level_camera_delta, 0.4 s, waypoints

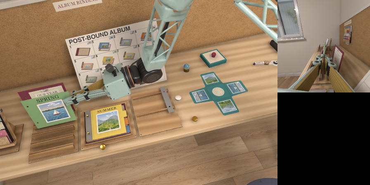R -342 624 520, -96 17 -23, -20 22 96, 1. Base. Camera 778, -8 76 65, 99 11 0

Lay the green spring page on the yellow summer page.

R662503532463503488499 B500500500
